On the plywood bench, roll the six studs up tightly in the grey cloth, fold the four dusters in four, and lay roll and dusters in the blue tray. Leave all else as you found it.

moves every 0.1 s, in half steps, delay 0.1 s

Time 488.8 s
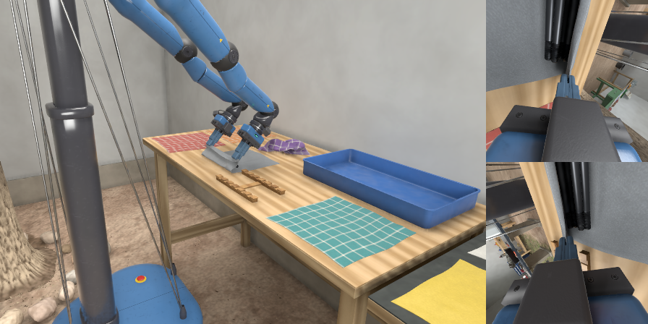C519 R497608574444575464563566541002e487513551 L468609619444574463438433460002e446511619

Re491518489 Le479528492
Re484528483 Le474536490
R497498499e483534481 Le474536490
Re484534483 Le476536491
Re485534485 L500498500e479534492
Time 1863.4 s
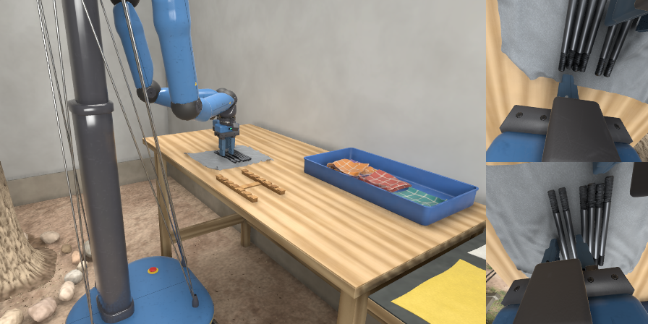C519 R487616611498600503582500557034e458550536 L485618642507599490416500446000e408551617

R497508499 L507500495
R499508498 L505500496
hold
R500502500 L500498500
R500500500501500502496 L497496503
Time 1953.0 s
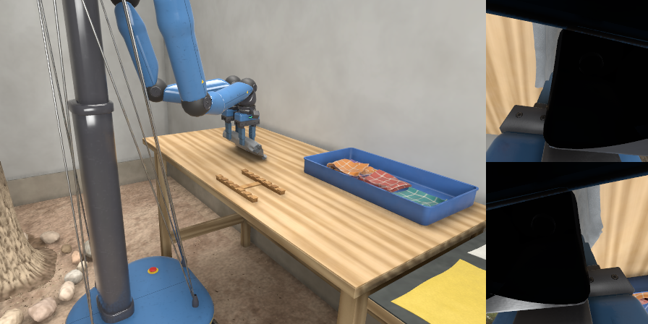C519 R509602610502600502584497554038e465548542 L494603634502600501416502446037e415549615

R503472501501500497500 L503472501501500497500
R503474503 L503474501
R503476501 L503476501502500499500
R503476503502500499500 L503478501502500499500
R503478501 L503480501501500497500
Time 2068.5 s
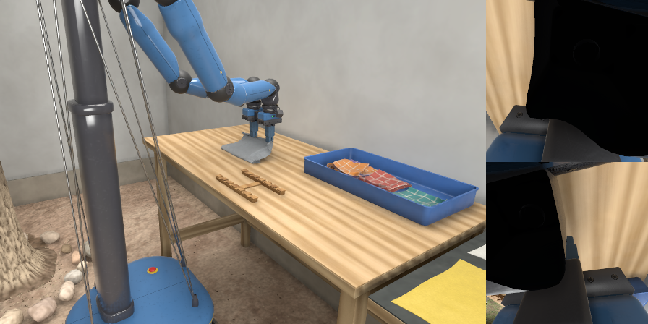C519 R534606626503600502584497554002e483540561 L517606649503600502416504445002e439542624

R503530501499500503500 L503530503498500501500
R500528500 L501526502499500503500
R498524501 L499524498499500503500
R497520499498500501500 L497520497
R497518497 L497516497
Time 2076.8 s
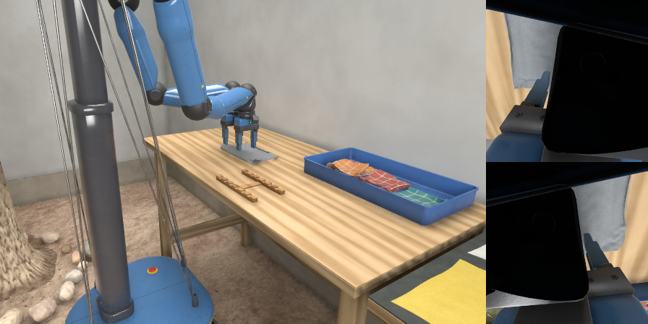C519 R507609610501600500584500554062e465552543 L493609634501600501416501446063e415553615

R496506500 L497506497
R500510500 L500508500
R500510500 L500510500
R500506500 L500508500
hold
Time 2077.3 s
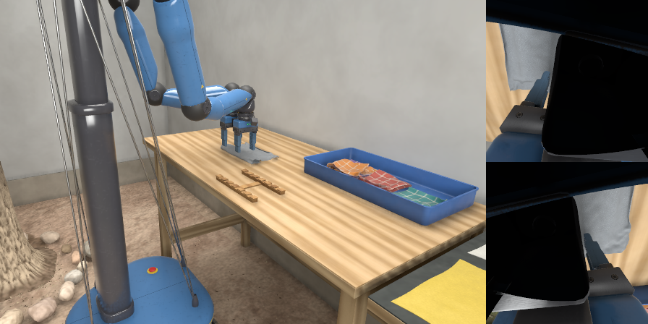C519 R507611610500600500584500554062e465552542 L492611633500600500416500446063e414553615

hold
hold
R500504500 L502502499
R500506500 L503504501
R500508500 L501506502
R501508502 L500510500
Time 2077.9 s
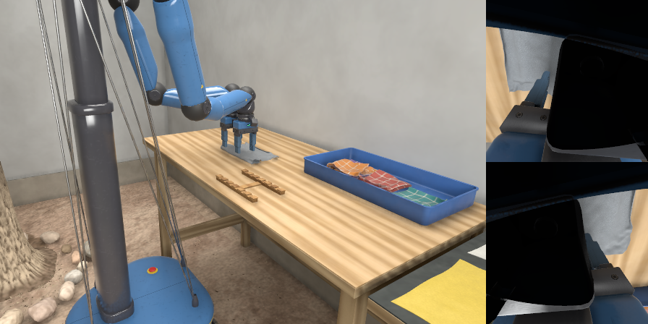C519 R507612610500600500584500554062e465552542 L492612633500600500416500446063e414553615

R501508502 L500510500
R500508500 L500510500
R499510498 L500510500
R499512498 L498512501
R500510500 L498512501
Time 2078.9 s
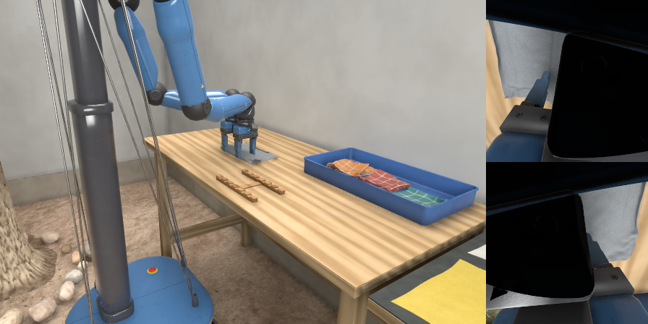C519 R507617610500600500584500554062e465552542 L492618633500600500416500446063e415553615

R500506500 L500504500
R500504500
L500502500
hold
hold
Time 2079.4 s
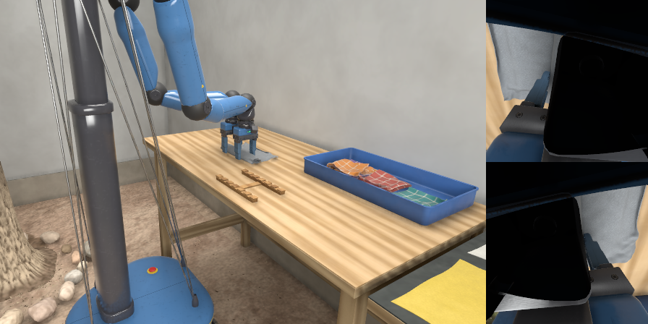C519 R507618610500600500584500554062e465552543 L492619633500600500416500446063e415553615

hold
R500500500500500500496 L500498500500500500495
hold
hold
hold
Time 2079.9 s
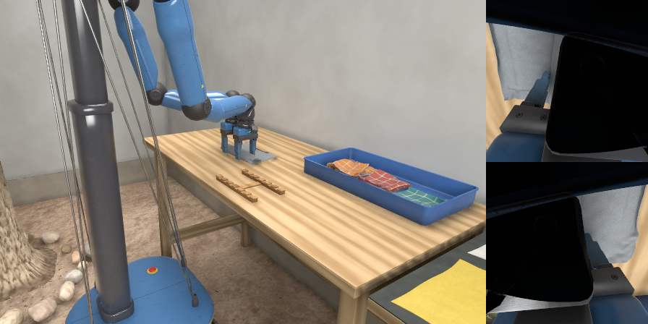C519 R507619610500600500584500554062e465552543 L492619633500600500416500446058e415553615

hold
hold
R497500499500500500495 L500500500500500500495
hold
R499500498500500500497
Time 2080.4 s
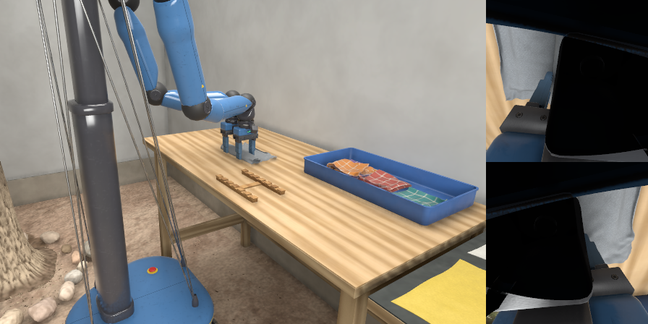C519 R507618610501600500584500554054e465552542 L492619633500600500416500446053e415553615

hold
hold
R500500500499500503497 L497500499500500500493
hold
R498500501500500500500 L500500500500500500490
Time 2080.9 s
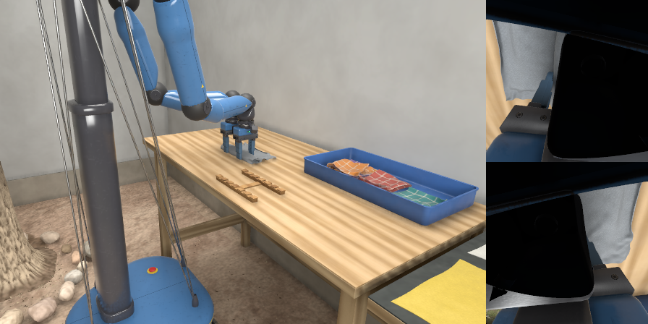C519 R507618610500600500584500554050e465552543 L492619633500600500416500446049e415553615

R498500501500500500492 L500498500500500500493
hold
hold
R499502498500500500492
hold
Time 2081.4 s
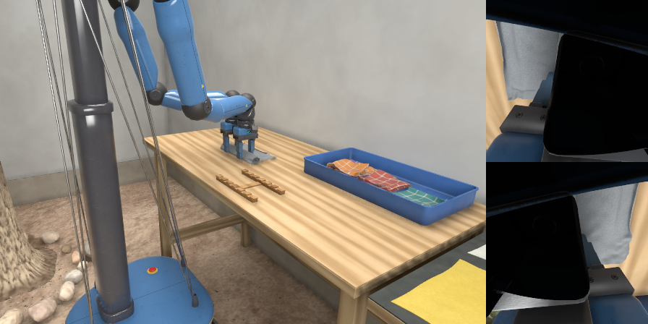C519 R507618610500600500584500554046e465552543 L492619633500600500416500445047e415553615

hold
R500498500500498500504 L499500498500500500490
hold
R500500500 L500500500
R500502500500500500490
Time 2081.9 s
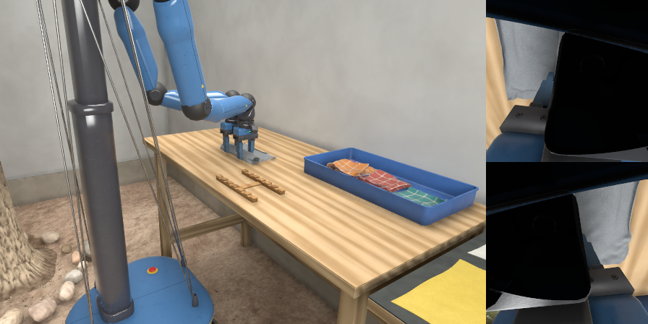C519 R507618610500600500584500555044e465552543 L492618633499600500416499445042e415553615

R500500500500500500496
hold
L500498500501500497500
R500498500500500500490 L500498500501500497492
hold
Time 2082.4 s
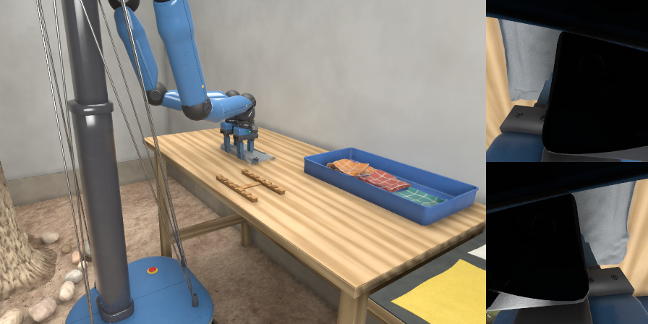C519 R507618610500600500584500554039e465552543 L492619633500600500416500445038e414553615

R500496500
L500496500
L500496500500500500504
hold
L500500500500500500490
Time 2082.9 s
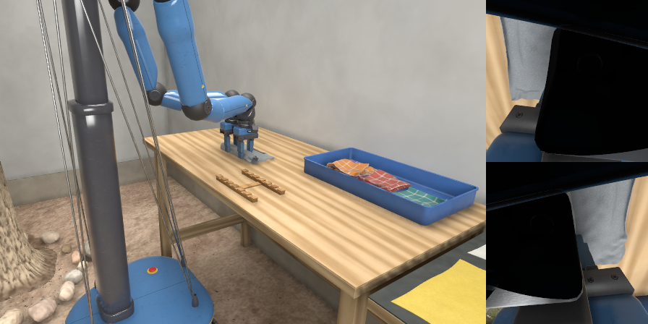C519 R507618610500600500584500554033e465552543 L492618633500600500416500445033e414553615

hold
hold
hold
L500500500
hold
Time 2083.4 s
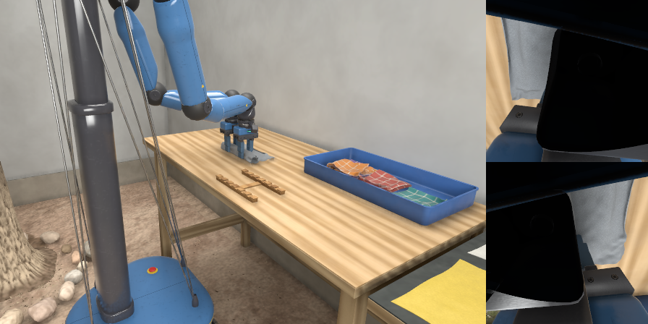C519 R507618610500600500584500554032e465552543 L492618633500600500416500445032e414553615

hold
L500502500500500500503
R500502500500500500503
hold
hold
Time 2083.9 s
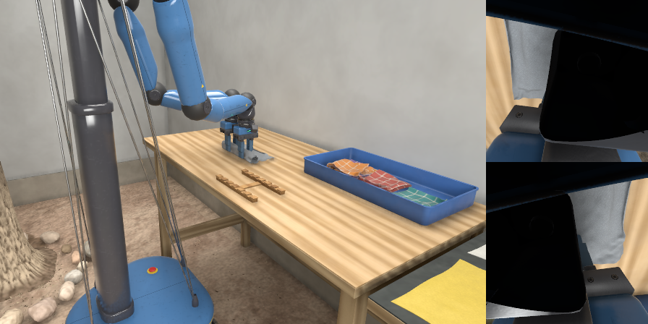C519 R507618610500600500584500554030e465552543 L492617633500600500416500446028e414553615

L500502500
hold
R500500500500500500497 L500500500500500500497
R500500500500500500492 L500500500500500500492
R500498500
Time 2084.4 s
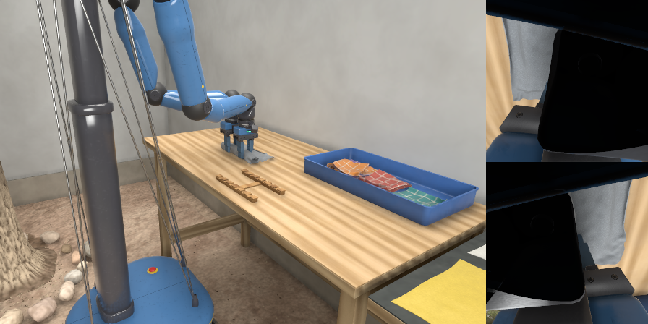C519 R507618610500600500584500554034e465552543 L492618633500600500416500446034e414553615

hold
L498502501
hold
R500502500500500500490
R500502500500500500494 L498502501500500500495
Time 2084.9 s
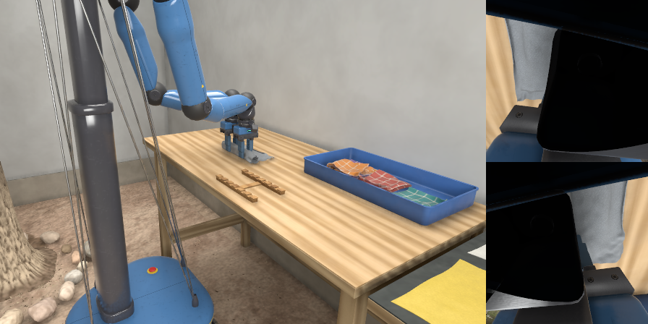C519 R507617610500600500584500554029e465552543 L492618633500600500416500446029e414553615

hold
R499504498498500501493 L498502501501500502492
hold
hold
R499504498500500500490 L497502499500500500490
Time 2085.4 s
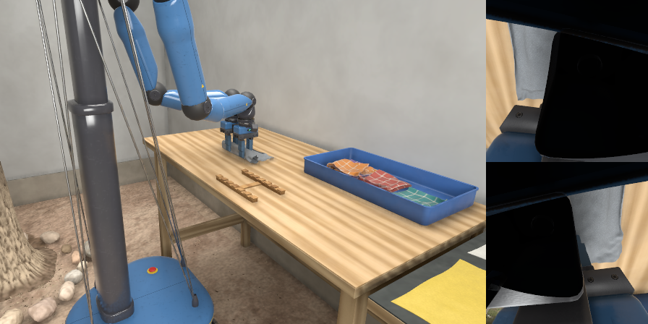C519 R507617610500600500584500554026e465552543 L492617633500600500416500446026e414553615

R499502498
hold
R500502500 L498500501
hold
hold
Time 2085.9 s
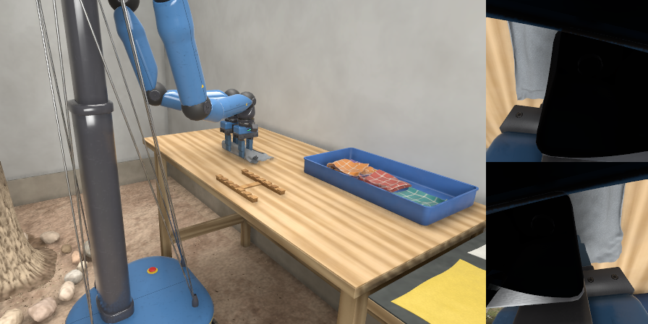C519 R507617610500600500584500554026e465552543 L492617633500600500416501445026e414553615

hold
hold
hold
R499500498
hold
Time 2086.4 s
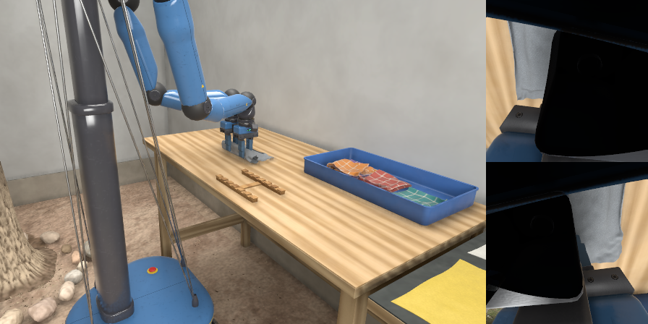C519 R507617610500600500584500554026e465552543 L492617633500600500416501445026e414553615

R500500500 L500498500
R500498500
R500496500 L500496500
R500496500 L500494500
R500494500 L500494500
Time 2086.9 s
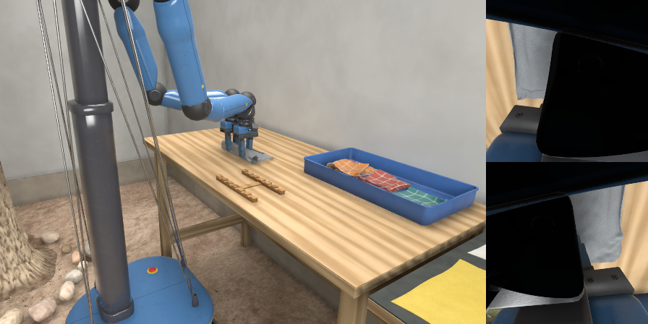C519 R507617610500600500584500554026e465552542 L492617633500600500416500446025e414553615

L499494498
R499494498500500500500 L499492498
R500492500
R500492500 L500494500
R500494500 L500492500
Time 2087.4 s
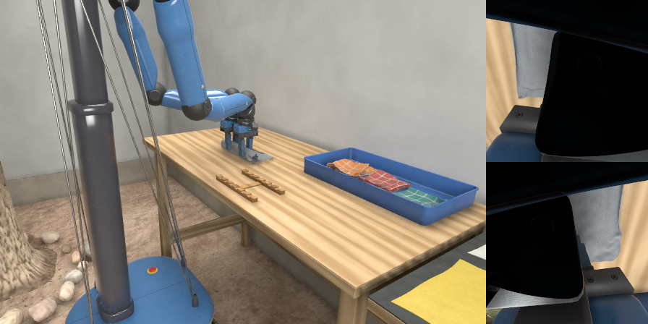C519 R507616610499600500584501554026e465552542 L492616633500600500416500446025e414553615

R500494500
hold
R500494500 L499494498
hold
hold
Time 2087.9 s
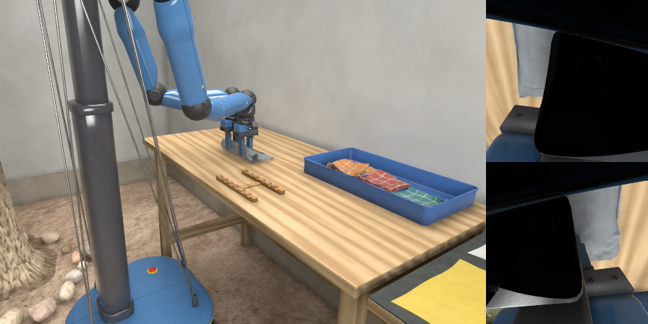C519 R507615610499600500584501554026e465552542 L492615633500600500416500446025e414553615

hold
L498496501
hold
hold
hold
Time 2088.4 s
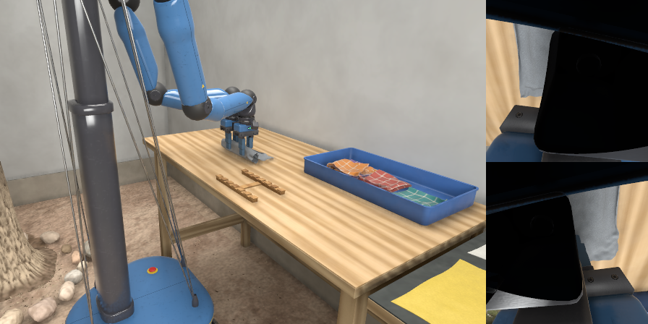C519 R507615611499600500584501554026e465552543 L492615633500600500416500446025e414553615

hold
hold
hold
hold
hold
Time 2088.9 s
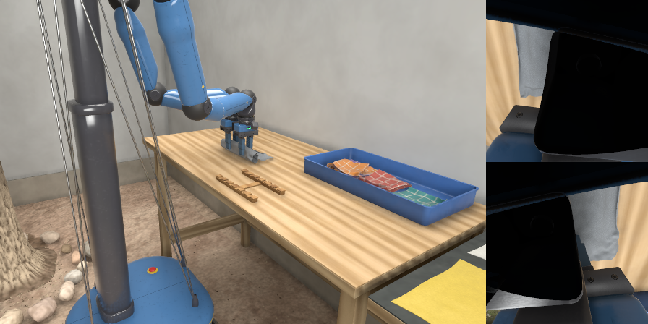C519 R507615610499600500584500554026e465552542 L492615633500600500416500446025e414553615

hold
R499496498
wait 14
R499498498 L499498498
hold
R500500500 L500500500
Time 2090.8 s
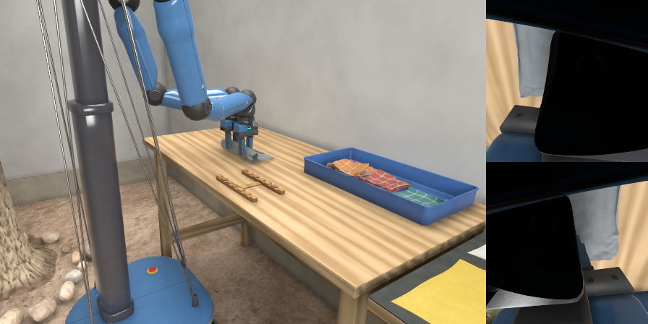C519 R507615610500600500584500554025e465552542 L492615633500600500416500446025e414553615

R500500500 L498500501
R499500498 L498500501
R499502498 L497502499
R499502498
L500500500
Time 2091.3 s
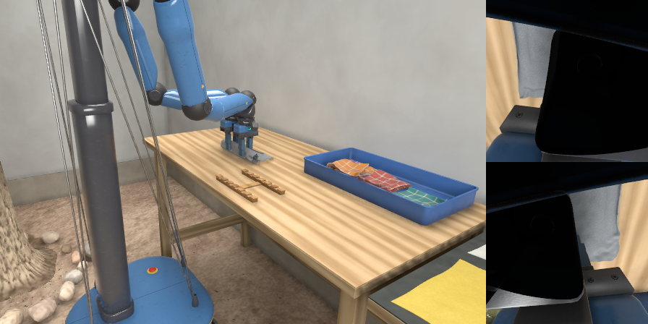C519 R507616610500600500584500554025e465552542 L492616633500600500416500446025e414553615

L500500500
hold
hold
R500498500
hold
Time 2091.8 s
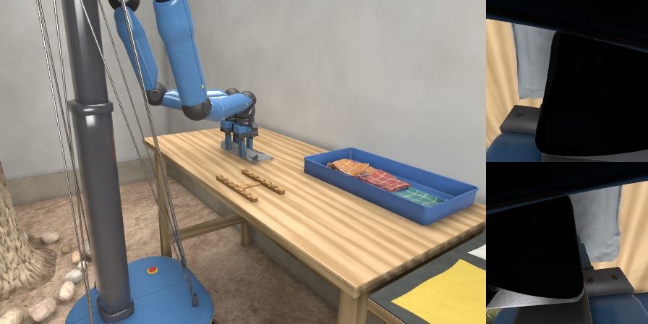C519 R507616610500600500584500554025e465552542 L492616633500600500416500446025e414553615

hold
hold
hold
hold
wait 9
R497502499500500500490 L497502499498500501490
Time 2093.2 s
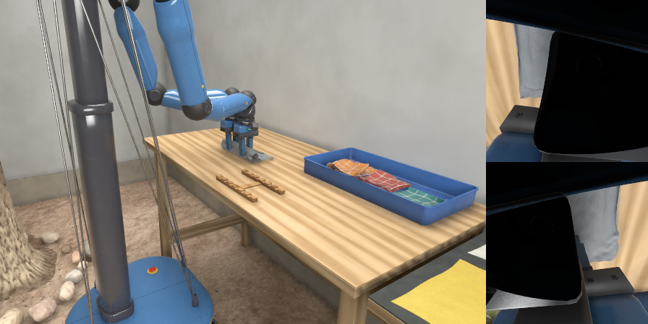C519 R507615610500600500584500554023e465552543 L492616633501600501416501446023e414553615

R497502499500500500490 L497502499500500500490
R499502498500500500490 L497502499501500502490
hold
hold
hold
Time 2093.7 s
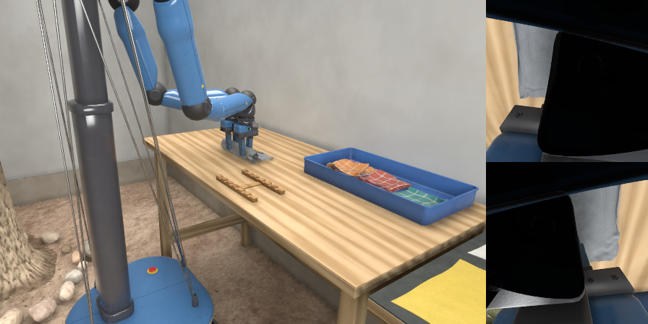C519 R507616610500600500584500554023e465552543 L492616633500600500416500445023e414553615

hold
hold
hold
hold
hold
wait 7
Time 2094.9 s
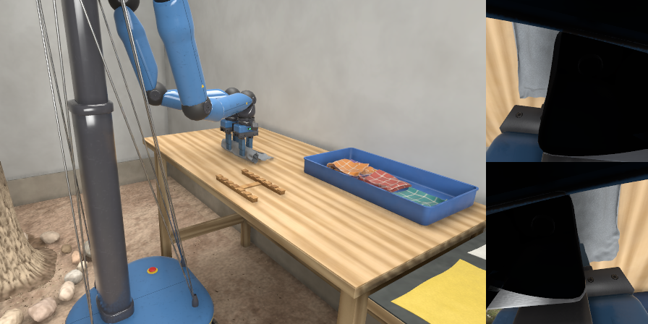C519 R507615610500600500584500554023e465552543 L492616633500600500416500445023e414553615

hold
hold
hold
hold
hold
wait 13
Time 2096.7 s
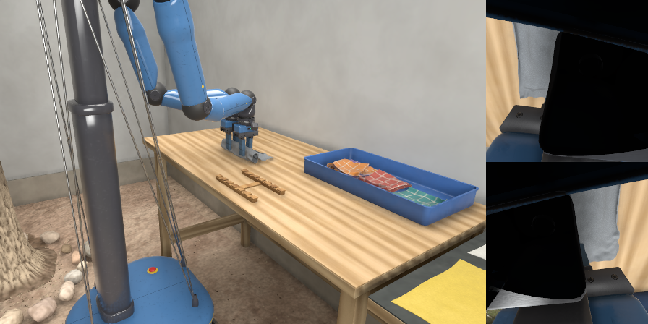C519 R507615610500600500584500554023e465552543 L492616633500600500416500445023e414553615

hold
hold
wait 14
R497502499500500500504 L497502499500500500504
R497500499 L497500499
R497498499 L497498499
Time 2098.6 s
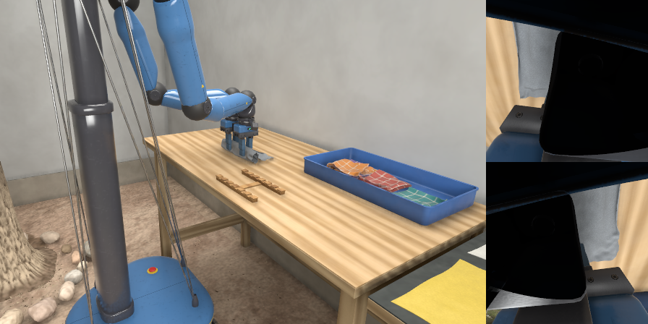C519 R507615610500600500584500554023e465552542 L492616633500600500416500445022e414553615

R499496498 L497496499
R500494500 L500494500
R500492500 L500492500
R500490500 L500490500
R500490500500500500500 L500490500
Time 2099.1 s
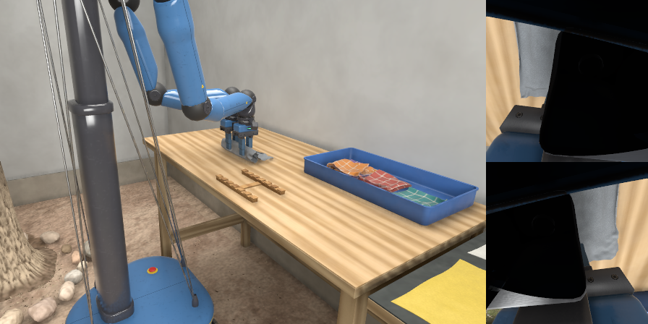C519 R507615610500600500584500554022e465552542 L492615633500600500416500445022e414553615

R500492500500500500504 L500492500500500500504
R500492500 L500492500
hold
hold
hold
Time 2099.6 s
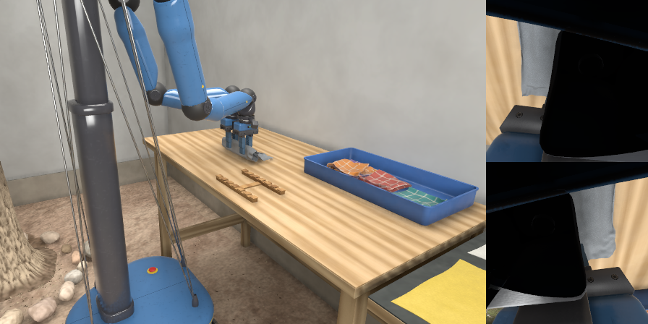C519 R507613610500600500584500554021e465552542 L492614633500600500416500445021e414553615

hold
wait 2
R499492498 L500492500
R500488500 L500488500
R500486500 L500484500501500497500
R500482500 L501482502
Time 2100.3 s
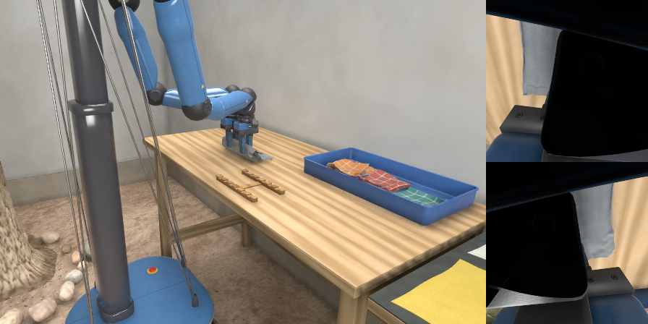C519 R507613610500600500584500554021e465552542 L492613633500600500416500445021e414553615

R503478501501500497500 L501480502502500499500
R503478501 L503474501
R503476501501500497500 L503472501501500497500
R503474501 L503472501501500497500
R503474501501500497500 L501474502501500497500
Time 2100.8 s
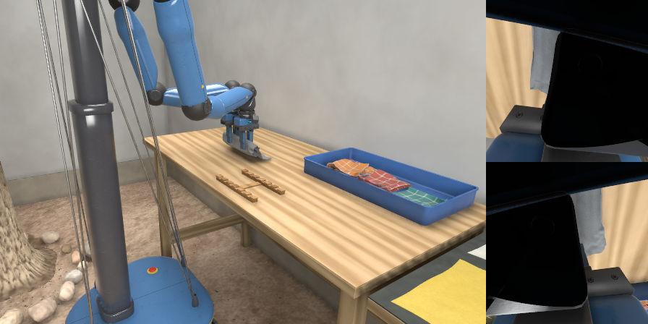C519 R508608611501600501584498554021e465552542 L493607634502600501416502445021e414553615

R503472501 L503472501
R503470501501500497500 L503470501501500497500
R503470501 L503470501
R503474501501500497500 L501474502502500499500
R503474501 L503474501501500497500
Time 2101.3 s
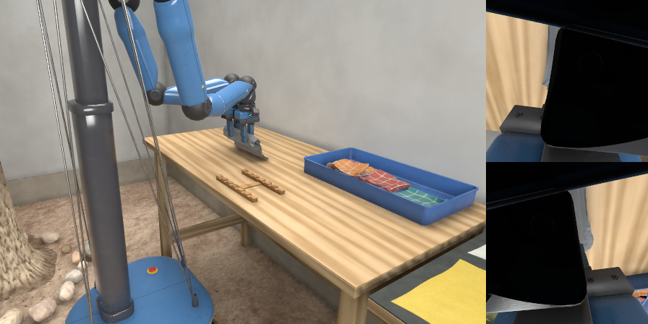C519 R509601611503600502584496554021e465552543 L494601634504600502416504445021e415553615

R503474501501500497500 L503474501501500497500
R503476501 L501476502
R501480502 L501478502502500499500
R503482501501500497500 L501482502
R503484501 L500484500501500497500
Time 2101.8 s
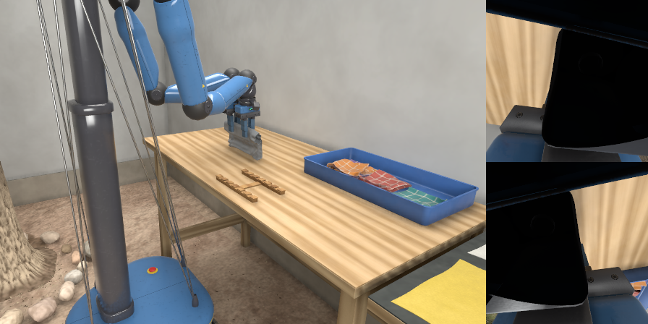C519 R510595612505600503584494554021e466552543 L495595635505600503416506445021e416553615

R500486500 L500486500
hold
hold
hold
hold
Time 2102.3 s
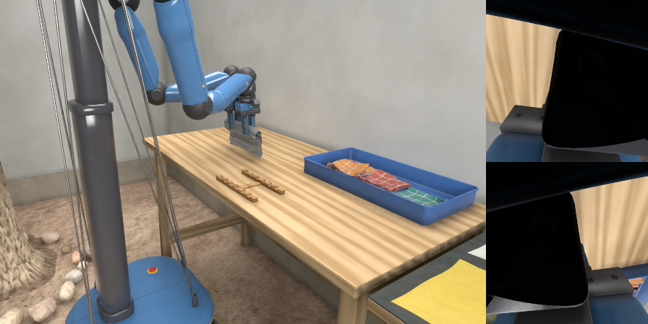C519 R510593612506600504584493554021e466552544 L495593635506600504417507445021e416553616

hold
B500498500
B500493500
B500485500
B500477501
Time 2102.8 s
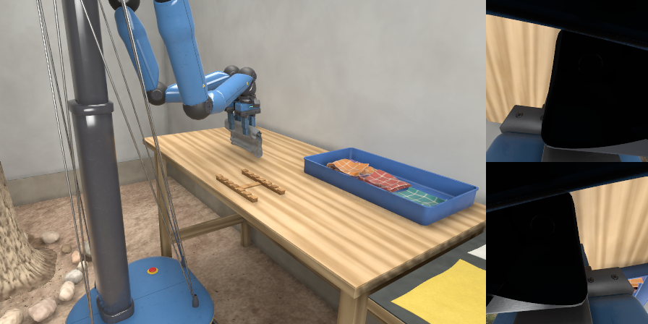C519 R510593612506600503584493554021e466552543 L495593635506600503417507445021e416553614

B500470501
B500464500
B500458500
B500453501
B500449502
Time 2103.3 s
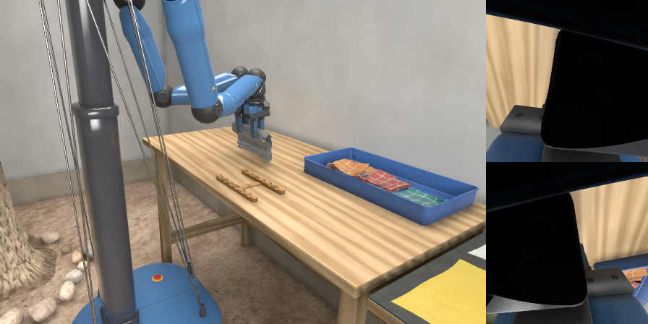C519 R520593597506600504584493554021e476552528 L505593620506600503417507445021e426553600

B500446501
B500442501
B500440501
R501496497 B500439501
B500439501
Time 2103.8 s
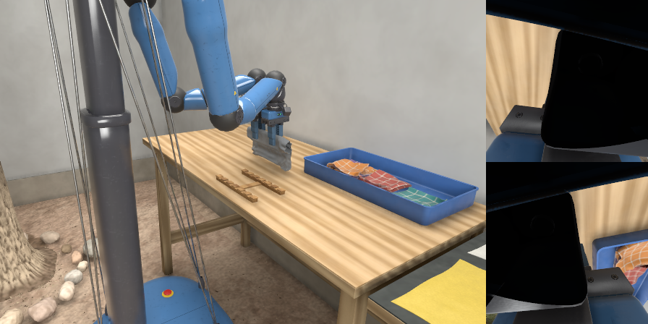C519 R537593572506600504583493555021e493552503 L522593595506600503417507445021e443553574

B500439502
B500441501
B500444501
B500447501
B500451501
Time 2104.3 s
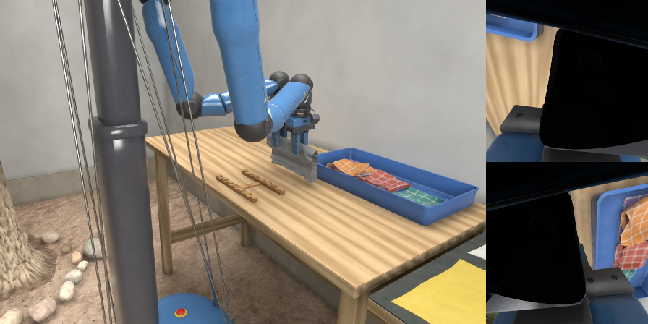C519 R555593544505600504583493555021e511552475 L540593567506600504417507444021e461553547

B500457501
B500462501
B500468500
B500475500
B500483501
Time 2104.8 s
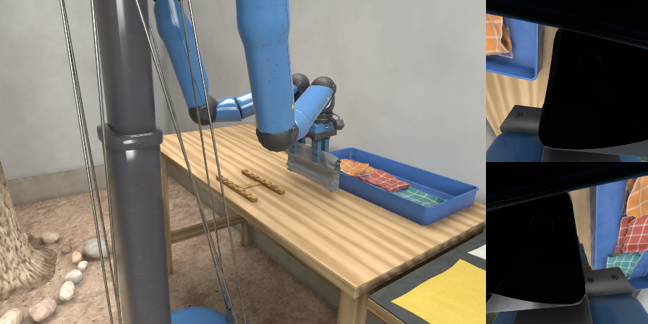C519 R568593525505600504583493555021e524552456 L553593548506600504417507444021e473553528

B499490501
hold
hold
hold
hold
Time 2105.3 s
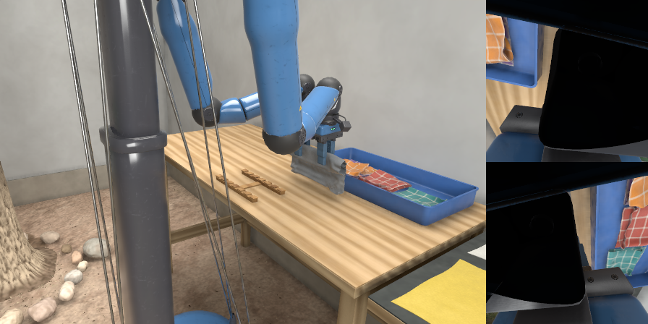C519 R570593522505600504583493556021e527552452 L555593544506600504417507444021e476553523

hold
hold
hold
hold
hold
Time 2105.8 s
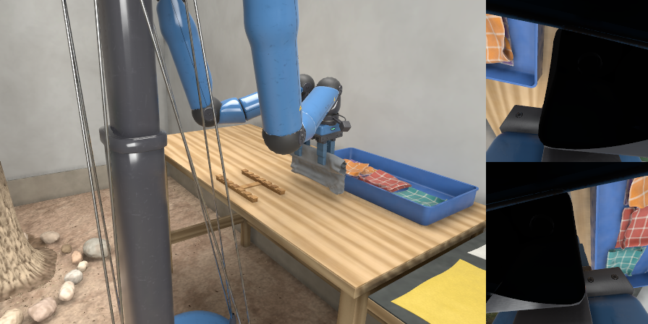C519 R570593521505600504583493556021e527552452 L555593544506600504417507444021e476553523

R504496498 L504496498
R514498496 L514498496
R520500496499502503500 L522498495499502503500
R524500494 L524498496
R526500495498502501500 L526500495
